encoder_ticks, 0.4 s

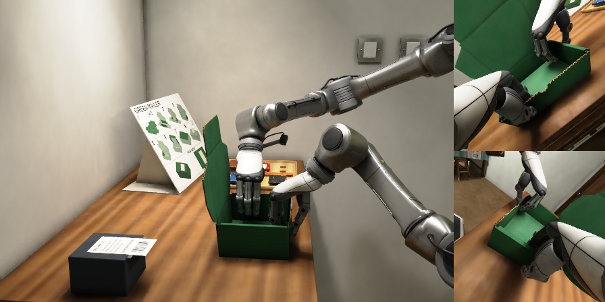R joints 51 42 -59 94 87 -57 -39, 624 -98 39, 0 0 -100, 3 100 1, 31, tips 15 27 134, 25 74 135, 6 74 135, -11 74 131. L joints 19 16 -46 118 -3 -92 48, 534 61 45, 1 0 -100, -99 11 -1, 0, tips 17 -41 134, 25 -55 136, 6 -55 134, -11 -52 130. Torso joints 778. Base. Camera 538 1118 463, 12 -97 -22, -99 -13 -1
2631,2530,1378,3121,3040,1397,1607,31,15,27,134,25,74,135,6,74,135,-11,74,131,2265,2232,1523,3390,2018,997,2596,0,17,-41,134,25,-55,136,6,-55,134,-11,-52,130,778,0,0,2048

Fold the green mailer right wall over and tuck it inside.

2656,2599,1400,3214,3068,1373,1666,37,14,23,134,25,77,135,6,78,135,-11,78,131,2263,2232,1522,3394,2017,994,2596,0,17,-40,133,25,-56,136,7,-56,134,-11,-54,130,779,0,0,2048
